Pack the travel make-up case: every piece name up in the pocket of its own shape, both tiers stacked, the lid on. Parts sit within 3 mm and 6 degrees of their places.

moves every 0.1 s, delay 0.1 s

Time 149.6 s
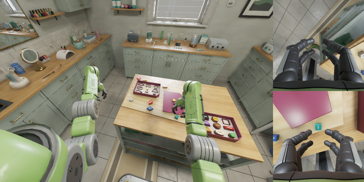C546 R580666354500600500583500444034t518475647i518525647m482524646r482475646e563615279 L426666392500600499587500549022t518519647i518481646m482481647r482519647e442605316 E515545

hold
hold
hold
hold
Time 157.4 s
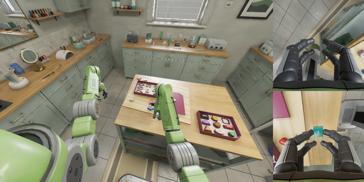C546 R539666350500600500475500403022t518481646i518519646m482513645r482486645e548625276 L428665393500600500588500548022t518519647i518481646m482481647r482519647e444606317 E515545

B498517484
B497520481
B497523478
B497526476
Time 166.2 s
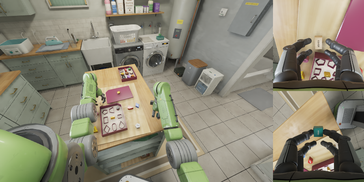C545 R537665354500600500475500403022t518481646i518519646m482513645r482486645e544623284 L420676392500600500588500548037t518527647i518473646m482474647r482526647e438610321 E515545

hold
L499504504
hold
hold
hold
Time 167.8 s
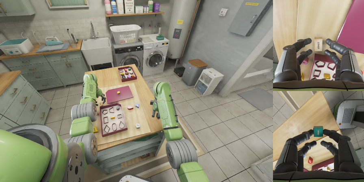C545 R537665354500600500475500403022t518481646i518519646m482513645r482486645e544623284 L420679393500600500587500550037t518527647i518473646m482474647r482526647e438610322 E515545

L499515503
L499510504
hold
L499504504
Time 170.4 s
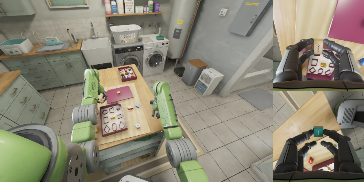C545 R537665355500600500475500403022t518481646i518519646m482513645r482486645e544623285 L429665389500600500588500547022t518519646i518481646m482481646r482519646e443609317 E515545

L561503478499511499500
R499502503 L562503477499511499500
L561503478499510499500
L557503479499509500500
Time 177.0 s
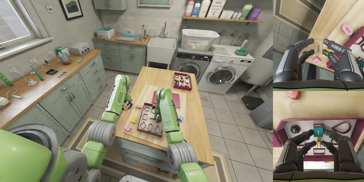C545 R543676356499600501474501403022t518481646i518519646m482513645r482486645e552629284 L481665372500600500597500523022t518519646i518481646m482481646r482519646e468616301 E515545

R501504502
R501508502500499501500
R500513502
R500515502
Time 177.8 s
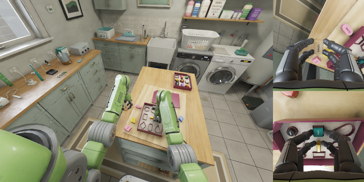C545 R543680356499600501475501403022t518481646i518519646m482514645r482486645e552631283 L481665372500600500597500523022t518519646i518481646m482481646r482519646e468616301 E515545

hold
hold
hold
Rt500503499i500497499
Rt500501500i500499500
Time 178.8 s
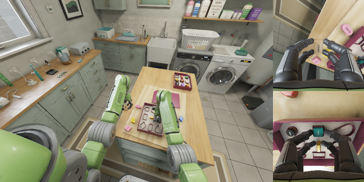C545 R543680356499600501475501403026t518479647i518521647m482515645r482485645e552631283 L481665372500600500597500523022t518519646i518481646m482481646r482519646e468616301 E515545

Rm500505501r500495501
R501500503m500505501r500495501
R501494503m500504501r500496501
R501487502
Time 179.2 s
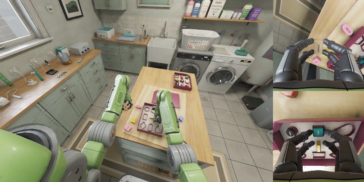C545 R543680356499600501475501403030t518477647i518523647m482520646r482480646e552631283 L481665372500600500597500523022t518519646i518481646m482481646r482519646e468616301 E515545

R502480502
R507479503 L504503502500501501500
R515483504499499500500 L509503500500503502500
R527491504499498500500 L519502498501507504500
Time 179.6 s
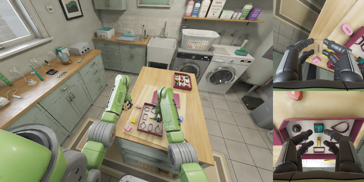C545 R544672356499600501475501403030t518477647i518523647m482522646r482478646e552628284 L481665372500600500597500523022t518519646i518481646m482481646r482519646e469616301 E515545

R540498505499497500500 L530502495501511506500
R551503505499496499500 L542502492501515509500
R560503506500495499500 L554503490501519511500
R564503506500495499500 L560503488501521512500
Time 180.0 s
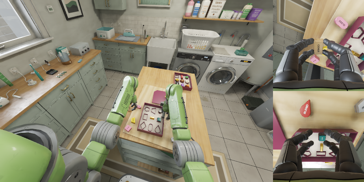C545 R559669357499600500478500402030t518477647i518523647m482522646r482477646e558625286 L492665369492600502599508508022t518519646i518481646m482481646r482519646e474615300 E515545

R563503507500495499500 L559503488500520512500
R555503506500496499500 L552503489499516510500
R545504506 L542504492499511507500
R532506505500499499500 L529507495499507504500
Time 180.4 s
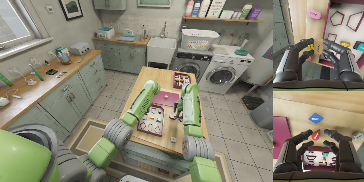C545 R582669358499600500485500401030t518477647i518523647m482522646r482477646e567622289 L513665364476597506595525482022t518519646i518481646m482481646r482519646e487612301 E515545

R519508504 L517511498
R510509503 L509513500
R504508503 L504510502
R502506503 L502506503
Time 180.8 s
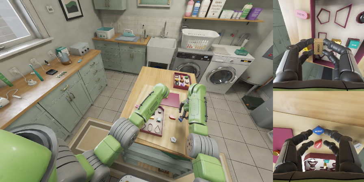C545 R592671359500600500486500401030t518477647i518523647m482522646r482477646e571621290 L521668361473596507593528476022t518519646i518481646m482481646r482519646e492611301 E515545

L502504503
hold
hold
hold
L502503502
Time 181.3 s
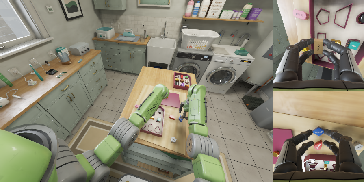C545 R592672359500600500486500401030t518477647i518523647m482522646r482477646e571622290 L522669362473596507593528476022t518519646i518481646m482481646r482519646e492612301 E515545

hold
L504503502
Lt500497500i500506498r500493498
hold
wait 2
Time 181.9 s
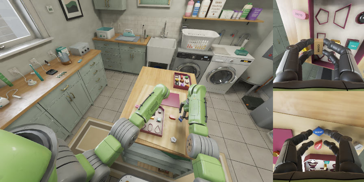C545 R592672359500600500486500401030t518477647i518523647m482522646r482477646e571622290 L522669361473596507593528476022t518520647i518481646m482481646r482519646e492612301 E515545

L501508504500501500500
L501514505
L501516505
L502512504500500501500
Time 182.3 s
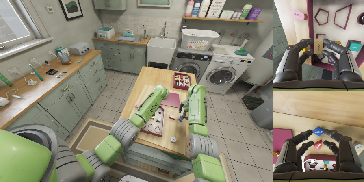C545 R592672359500600500486500401030t518477647i518523647m482522646r482477646e572622290 L522672362473596507593527475022t518520647i518481646m482481646r482519646e492613301 E515545

L502508503
hold
L502503502
L502503502
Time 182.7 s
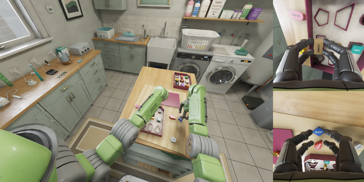C545 R592672359500600500486500401030t518477647i518523647m482522646r482477646e571622290 L522674362473596507593528475022t518520647i518481646m482481646r482519646e492614302 E515545

hold
hold
L502509502500500499500
L502515502
L501517501499500499500
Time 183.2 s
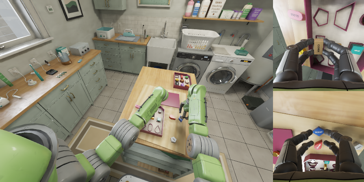C545 R592672359500600500486500401030t518477647i518523647m482522646r482477646e571622290 L522676362474596507593527475022t518520647i518481646m482481646r482519646e492615301 E515545

L502513502
L502509502
hold
hold
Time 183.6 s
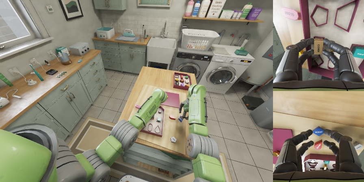C545 R592672359500600500486500401030t518477647i518523647m482522646r482477646e571622290 L522679362474596506593526475022t518520647i518481646m482481646r482519646e492617301 E515545

hold
R502511502499499500500i500501500m500501500r500499500
R502519502499498501500
R502524502
R502523502
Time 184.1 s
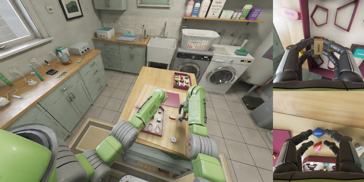C545 R592676359500600499488499401031t518477647i518523647m482523646r482477646e572623290 L522679362474596507593526475022t518520647i518481646m482481646r482519646e492617301 E515545

R501520502
R501516503
R501511503
R502509503
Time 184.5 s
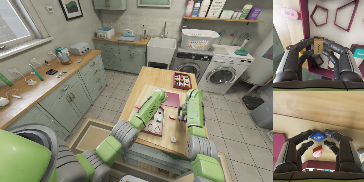C545 R592682358499600499488499401031t518477647i518524647m482523646r482477646e572625289 L522679362474596507593526475022t518520647i518481646m482481646r482519646e492617301 E515545

R502506503
hold
hold
Rt500503500i500497500m500498500r500502500 Lt500497499i500504499m500503499r500495498
Rt500508500i500491500m500493500r500507500 Lt500499500i500501500m500501500r500498500
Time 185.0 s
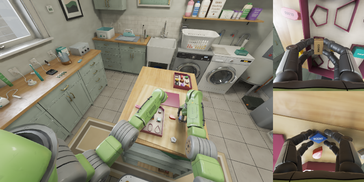C545 R592683358500600499488499401031t518477647i518524647m482523646r482477646e571626289 L522679362474596506593526475022t518520647i518481646m482481646r482519646e492617301 E515545

Rt500511500i500488500m500489500r500511500 Lt500501500i500499500m500499500r500501500
Rt500505500i500494500m500490500r500510500 Lt500502500i500499500m500499500
Rt500505500i500494500m500496500r500504500 Lt500502500i500498500m500498500r500502500
Rt500501500i500498499 Lt500503500i500498500m500498500r500503500
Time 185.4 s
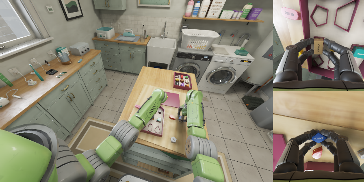C545 R592683358500600499488499401012t518486647i518514647m482514646r482486646e572626289 L522679362474596506593526475025t518521647i518480646m482479646r482521647e492617301 E515545

Rt500504498i500493497m500496498r500504498 L502503503t500502500r500502500
Ri500495497r500504498
Rt500504499i500495499m500495499r500504499 L502502502i500499500m500499500
Ri500497500m500496499r500504499 L502496502
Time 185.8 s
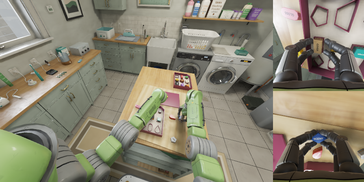C545 R592683358500600499488499401007t518488646i518511645m482513646r482487646e572626289 L521679362474596506593526475029t518523647i518478646m482478646r482523647e492617301 E515545

L502489502
L501482503501499500500
Rt500502499i500496499 L500478503501496500500
L497483503502489499500
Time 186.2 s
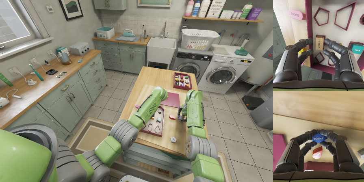C545 R592683358499600499488499401007t519489646i518511647m482512646r482487646e571626289 L521673362475596507593526476030t518523647i518477647m482477647r482523647e491615301 E515545

L492492504504480498500
L486500505507469496500
L482501507509460495500
R501497503 L480503506509454494500
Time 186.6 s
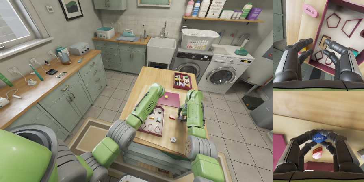C545 R592683358499600499488499401006t519489646i518511647m482512646r482487646e571626289 L516669363477597506597522510030t518523647i518477647m482477647r482523647e489615301 E515545

R501490503 L478503507509452494500
R501481503 L477503507509451495500
R500476502 L477503506508451495500
R493475501500501500500 L478502507508450495500
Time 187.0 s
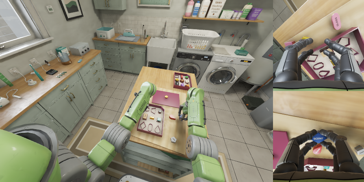C545 R592677358500600500488500401006t519489646i518511647m482512646r482487646e572624289 L507669365481598505569509572030t518523647i518477647m482477647r482523647e483620300 E515545

R483481500 L478503507507450495500
R470491497500502500500 L478503507506450495500
R458498495500502500500t500503499i500496498m500496498 L477503506506451495500
R446503492499503500500i500495498m500495498r500505498 L477503507505451496500
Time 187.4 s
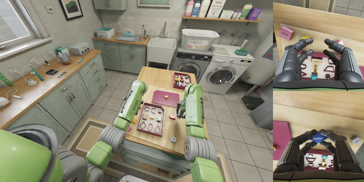C545 R583669357500600501485501401006t519489646i518511647m482512646r482487646e568623288 L497669367487599503506498600030t518523647i518477647m482477647r482523647e478625300 E515545

R439503490499504500500 L477503507505450496500
R435504489499504500500 L478503507504450496500
R434503490500504501500 L478503506504450496500e485505490
R434503490500504501500 L478502507503450496500e485501490
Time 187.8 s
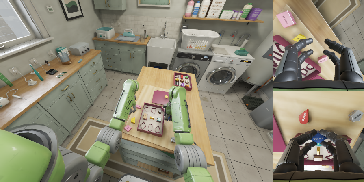C545 R557669352501600500480501402006t519489646i518511646m482512646r482488646e558627282 L488669368491600502440493579030t518523647i518477647m482477647r482523647e473630300 E515545

R434503489499503501500 L477503507502450496500e485501490
R436504489499503501500 L477503507502449496500e486500489
R441503491500503501500 L477503507501450497500
R451503493 L478503506500453497500e487501490
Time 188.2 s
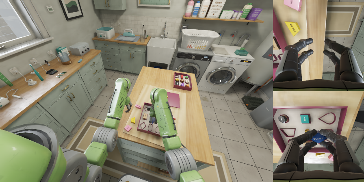C545 R530669346501600500476500403006t519489646i518511646m482512646r482488646e548629278 L478669370496600501402496520030t518523647i518477647m482477647r482523647e469629301 E515545

R462503495500502501500m500496499r500504499 L480503506500458497500e488501490
R476503498t499504498r500505498 L483503506500467498500
R488503500t499502499i500497499m500497499r500503499 L487503505500477499500
R497502501 L492502504500487500500
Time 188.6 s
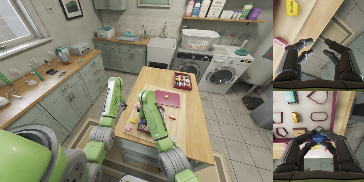C545 R517669344500600501473501404005t519489646i518511646m482512646r482488646e542630277 L470669371500600500406500466030t518523647i518477647m482477647r482523647e465629302 E515545

L497502504e496498488
R501502502 L500503503500499500500e497497488
Le497499488
hold
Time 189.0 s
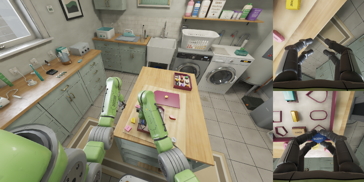C545 R516669343500600501473501404006t518489646i518511646m482512646r482488646e542630277 L468670372500600500409500459030t518523647i518477647m482477647r482523647e464629302 E515545

R500503502
hold
hold
R501511501499500500500
